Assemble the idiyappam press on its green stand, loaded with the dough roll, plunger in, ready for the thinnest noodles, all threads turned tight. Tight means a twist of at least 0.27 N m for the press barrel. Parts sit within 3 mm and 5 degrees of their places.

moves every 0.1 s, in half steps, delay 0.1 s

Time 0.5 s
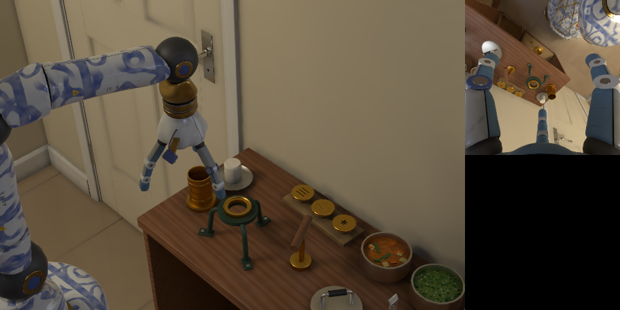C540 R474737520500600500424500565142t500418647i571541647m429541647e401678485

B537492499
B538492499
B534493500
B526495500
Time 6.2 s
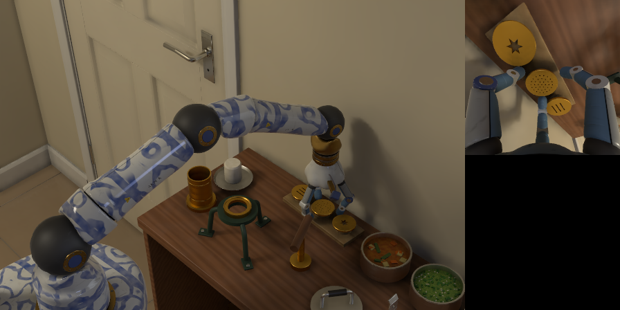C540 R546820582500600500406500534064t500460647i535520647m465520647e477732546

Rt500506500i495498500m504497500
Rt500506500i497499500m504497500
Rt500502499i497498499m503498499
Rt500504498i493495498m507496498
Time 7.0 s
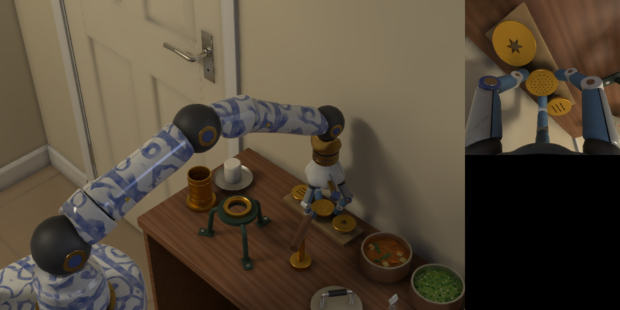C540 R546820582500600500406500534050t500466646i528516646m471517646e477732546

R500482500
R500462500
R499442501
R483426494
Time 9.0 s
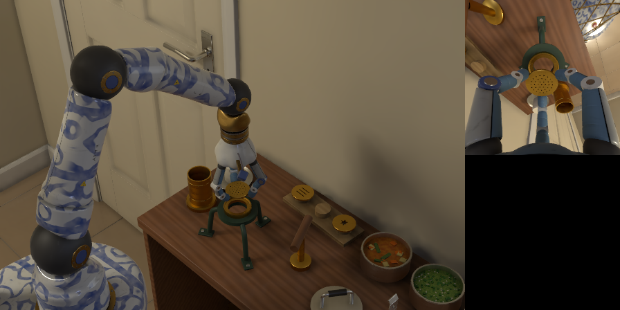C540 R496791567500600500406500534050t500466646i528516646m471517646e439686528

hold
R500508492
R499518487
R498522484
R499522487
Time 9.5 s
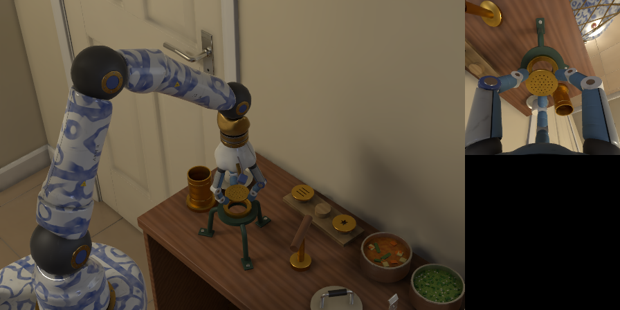C540 R495793566500600500406500534050t500466646i528516646m471517646e439687528

R499520493
R500514497
R500508500i493497498m508497498
R500506500t500504499i495498499m506498499
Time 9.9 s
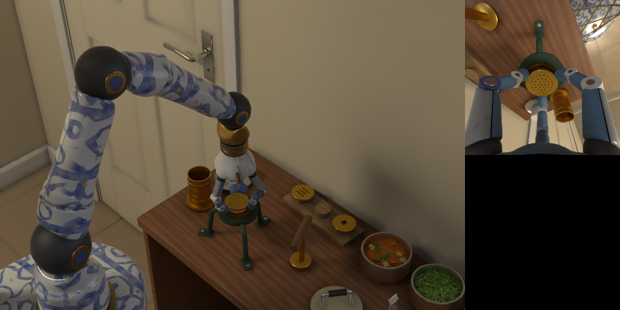C540 R495798564500600500406500534050t500466646i528516646m471517646e440687528

Rt500501500i498499500m502499500
Rt500499500i501500500m499500500
Rt500498500i501500500
Rt500498500i502501500m498501500
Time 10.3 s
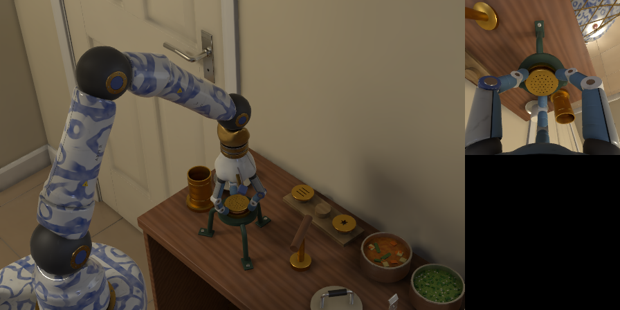C540 R495798564500600500406500534052t500466647i529516647m470517647e441687529

Rt500497500m498501500
Rt500496500i505503500m496502500
hold
hold
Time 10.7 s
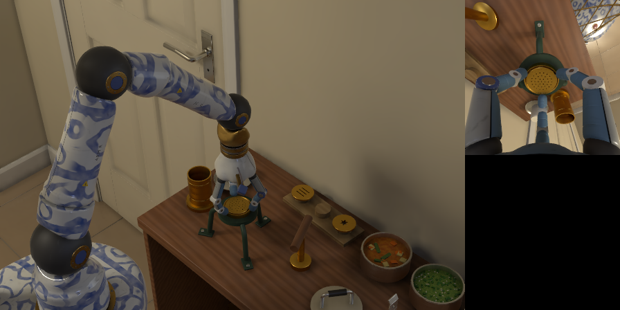C540 R495798564500600500406500534057t500462647i531517647m468518647e441687529

hold
hold
Ri500501500
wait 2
R499480507
R497464520500502500500
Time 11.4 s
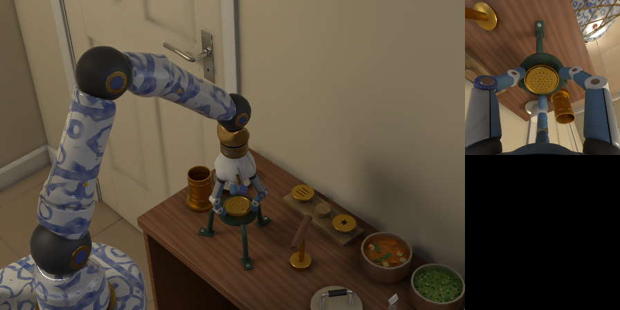C540 R495798564500600500406500534063t500461647i534520647m466519647e440687528

R496462550500506500500
R496474581500508500500
R495488602500508500500
R495500610500508500500t500503500i498498500m503499500
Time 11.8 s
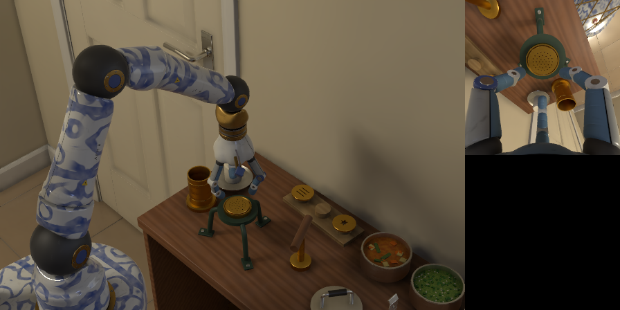C540 R494791577500600500407500538063t500460647i534520647m466519647e440690534

R494512612500508500500t500503499i496497499m504498499e509544571
R492522613503508500500t500502500i498499500m502499500e507552572
R492532610503510500500t500503499i496498499m503498499
R495542602501510499500t500500501i501500500m500500501
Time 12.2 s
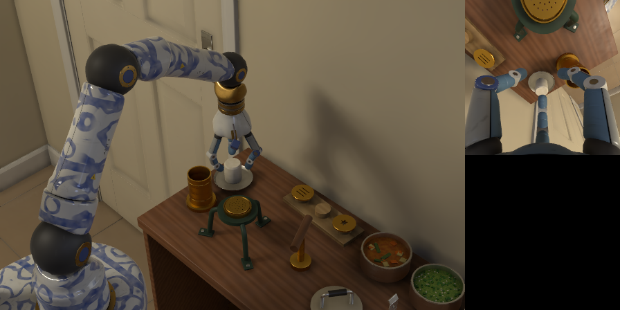C540 R493793597500600499410500543057t500463646i531518646m468518646e442697545

R496548581501508499500i501500500
R497550557503508500500
R499542530503508500500
R500532514501508499500
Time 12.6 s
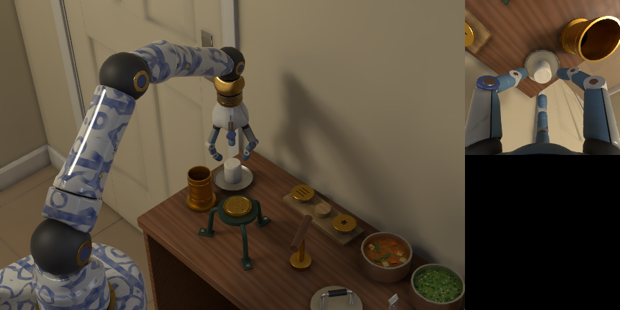C540 R492803615500600499412500548057t500463647i531518646m468518647e444710557

R500516503501506499500
R500506500
R501502499501502501500
hold
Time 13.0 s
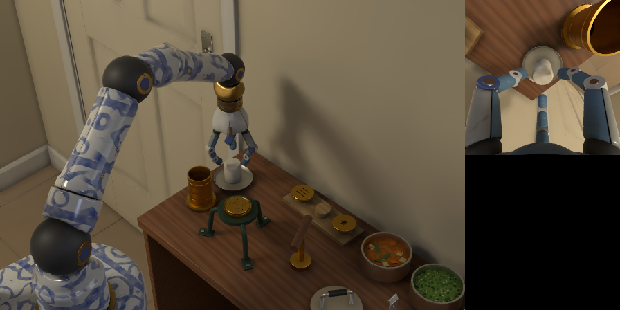C540 R492807617500600500415500552057t500463647i532518646m468518647e445712559

hold
hold
R499510501
R497522503
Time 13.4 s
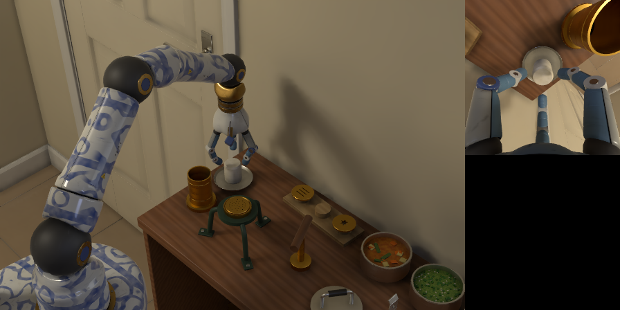C540 R492807617500600500415500552057t500463647i532518646m468518647e445712559

R497530503
R499532501
R500528500
R500520500
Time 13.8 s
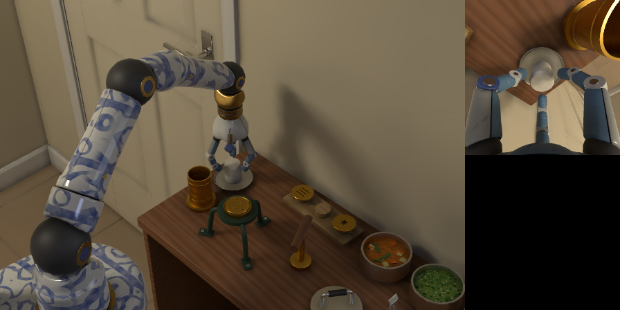C540 R492814617500600500415500552057t500463647i532518646m468518647e446715561

R500510500
R500506500
hold
hold
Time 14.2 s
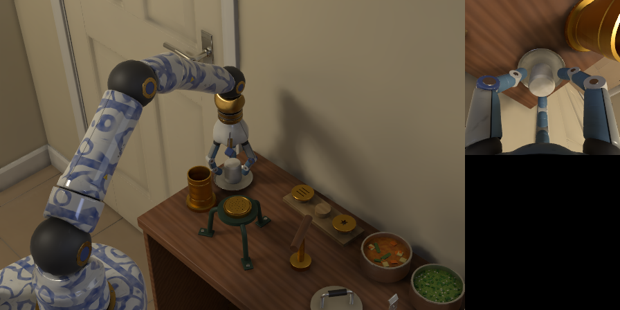C540 R492816617500600500415500552057t500463647i532518646m468518647e447716561

Rt500504499i498499500m503498499
Rt500510499i493496500m508495499
Rt500513500i490495501m511494500
Ri490495500m509495500
Rt500502499i496498499m504498499
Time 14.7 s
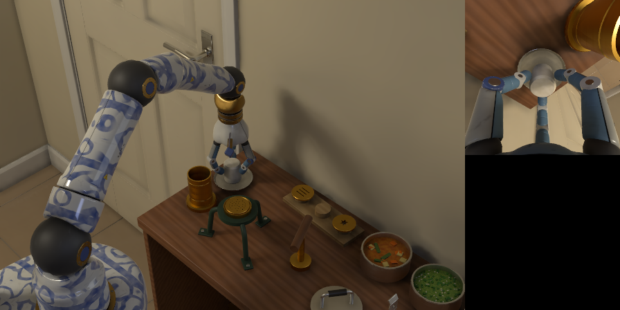C540 R492816617500600500415500552041t500472647i525515647m475515647e447716561

Rt500501498m503497498
R500498500
R501486499
R501470499
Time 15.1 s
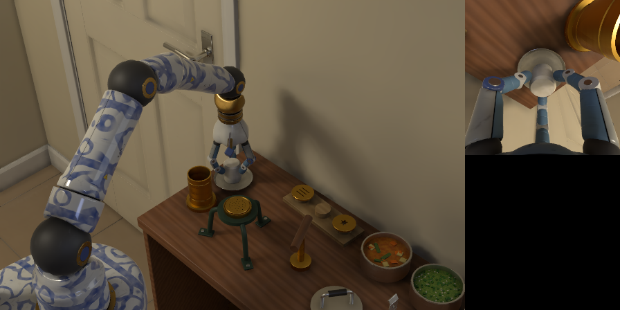C540 R492816617500600500415500552040t500472646i525514646m476514647e447716561

R500450500
R499430499t500503499
R500414489
R503406475i498499499
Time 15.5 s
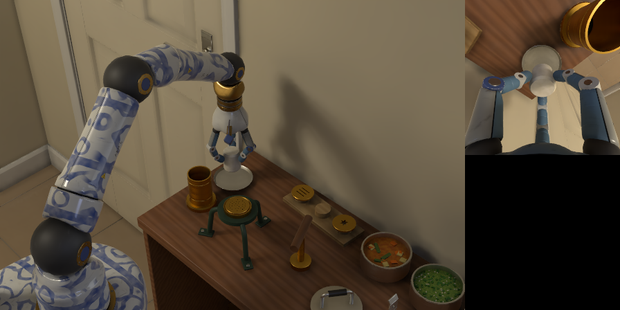C540 R492802616500600500415500552040t500472646i525514646m476514646e445710557

R504414450m503498498e479446459
R505430429e477442449
R505446412
R509458402m503498499
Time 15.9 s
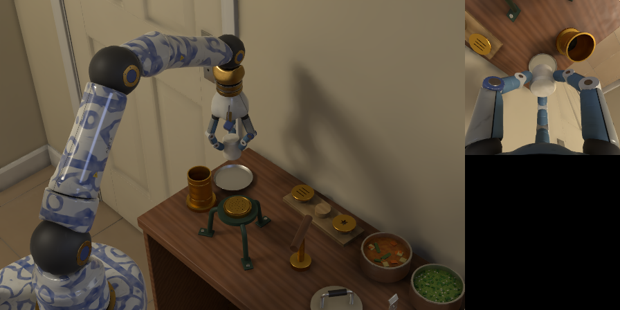C540 R493788605500600501415499552040t500472646i525514646m476514646e441701550

R509468397
R508478395
R508486395497500500500
R508494398
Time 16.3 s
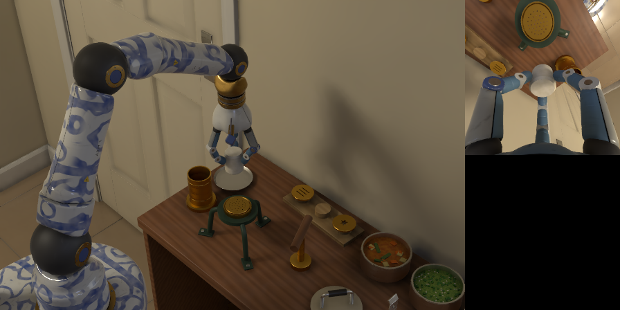C540 R494782581500600501415500553039t500473646i525514646m476513646e437688533

R507504411
R505510429
R503514455
R501514473
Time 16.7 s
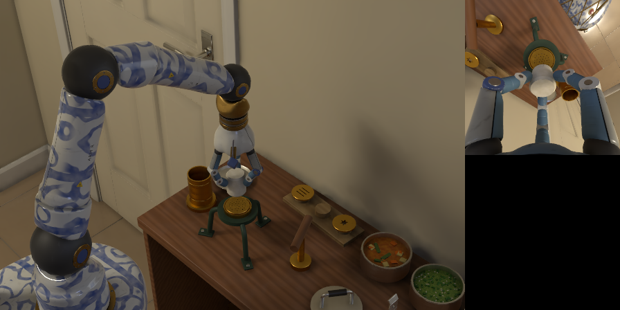C540 R495783567500600500415500553039t500473646i525514646m476513646e436685526

R500510489
R503504497i498498499
hold
R500500500
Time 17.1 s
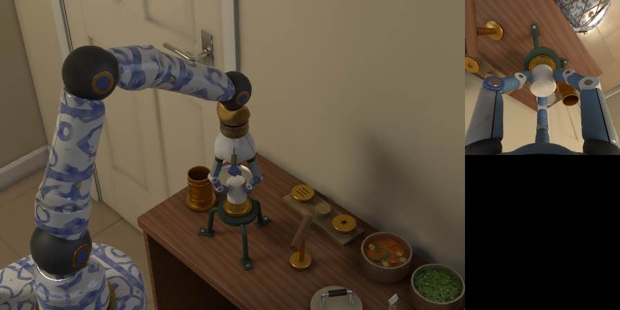C540 R496785565500600500415500553039t500473646i525513646m476513646e436685525

hold
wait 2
R500506500i498499499
R499514501
R499518501
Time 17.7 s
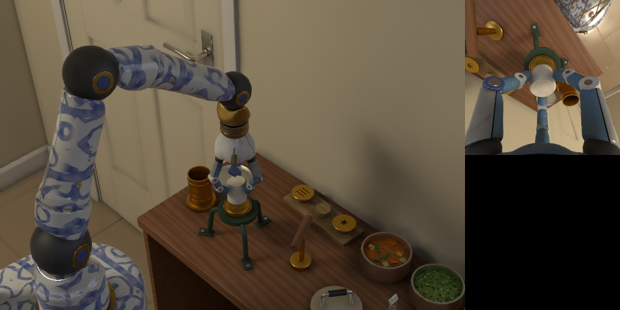C540 R495786565500600500415500553039t500473646i525513646m476513646e436685526

R499516499
R499512499i498499500
R499508499
hold
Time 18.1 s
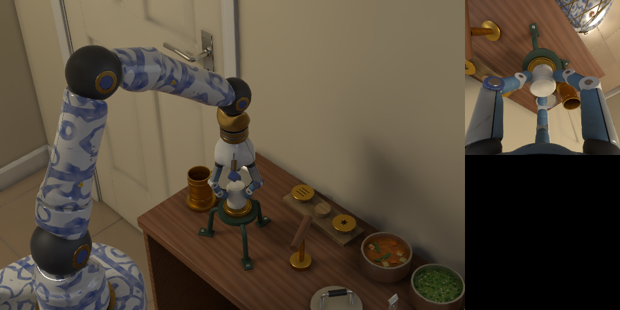C540 R495789565500600500415500553039t500473646i525513646m476513646e437685526

R500502500t500501500m502498500
Ri499500500m501499500
Rt500499500i501500500m499500500
Rt500499500i502501500m499501500
Rt500498500i502501500m498501500
Rt500497500i503502500m497502500
Rt500496500i503502500m496502500
Rt500496500m497502500
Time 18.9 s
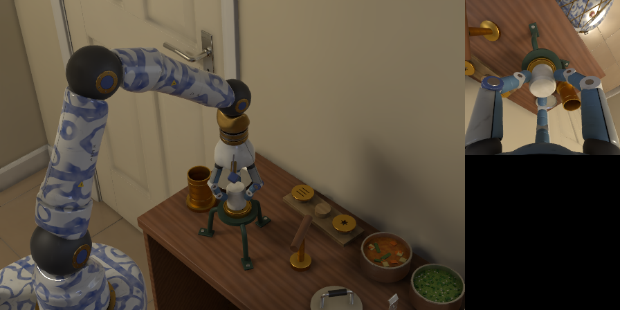C540 R495790565500600500415500553045t500470646i527515646m474515646e437686527

Rt500497500i502502500m497502500
Rt500498500
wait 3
Rt500504500i496498500m504498500
Rt500510500i491495500m509495500
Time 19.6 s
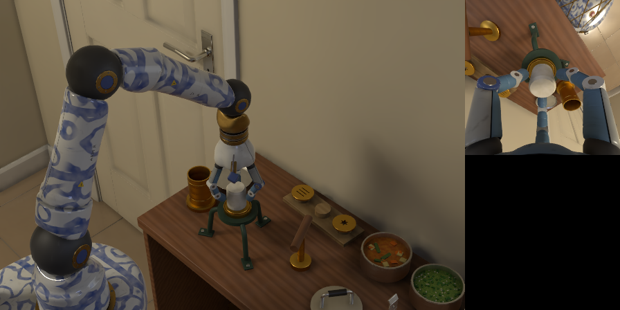C540 R495790565500600500415500553052t500466646i530517646m470517646e437686527

Rt500508500i493496500m507496500
Rt500503500i496498499m504498499
Rt500501499i497498498m503498498
hold
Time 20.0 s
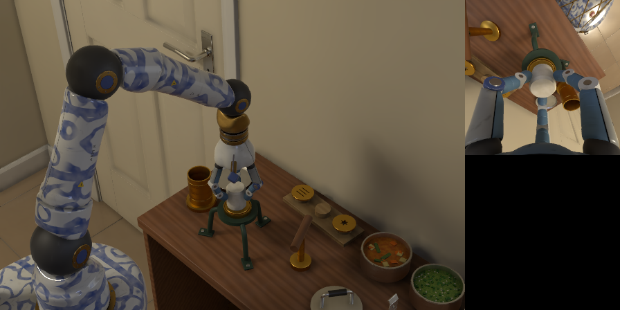C540 R495790565500600500415500553041t500472647i525514647m475514646e437686527

R500498500m503499499
R500494500
R501490501
R501490501
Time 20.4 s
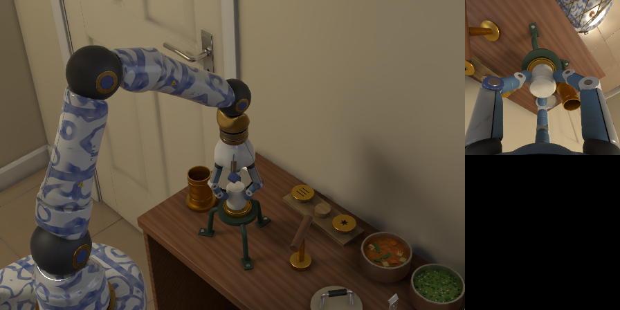C540 R495789565500600500415500553040t500471646i524514646m475514646e437685526

R503494500
Rm502498499
R499502499
R497504500
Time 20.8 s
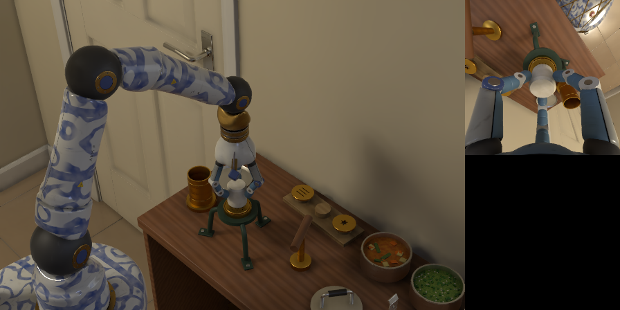C540 R496788565500600500415500553040t500471646i524514646m475514646e437685526

R499506501i498499500
R500506500
R501504499t500501500i499500500m501499500
Rt500499500i500500499m500501500
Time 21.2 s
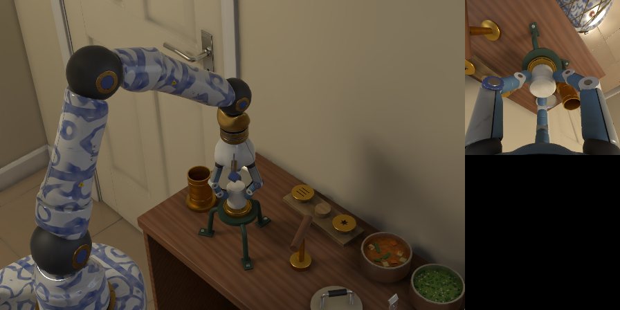C540 R495790565500600500415500553040t500471646i524514646m475513646e437686527

R500500500i501500499m499501500
Rt500498500i502501500m498501500
Rt500497500i502501500m498501500
Rt500497500i503502500m497501500
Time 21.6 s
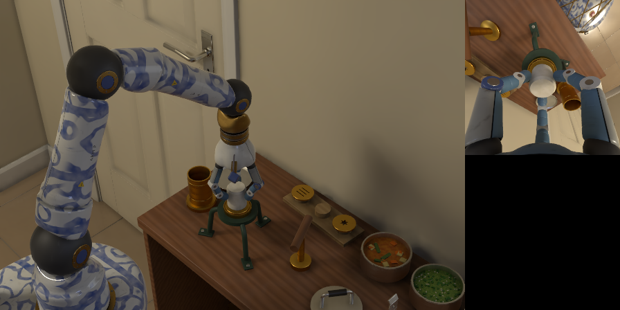C540 R495790565500600500415500553043t500470646i525514645m474514646e437686527

Rt500496500i503502500m497502500
Ri503502500
Ri502502501m498502501
hold
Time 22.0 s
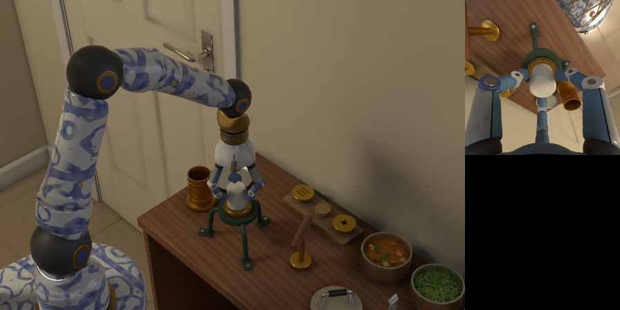C540 R495790565500600500415500553051t500466646i529516646m471516646e437686527

Ri501501501
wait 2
R500478500t500494500i505503500m495503500
R499456501t500491500i508505500m492505500
R489436514500498500500
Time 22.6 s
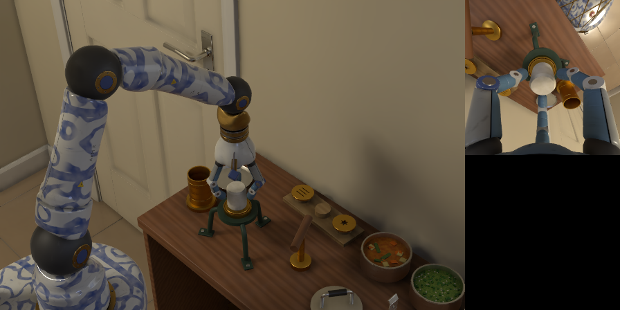C540 R495787565500600500415500553058t500463646i532518647m468518647e437685526

R476432533500494500500
R459454558500490500500i502501500
R444482580500490500500
R437514589500488500500
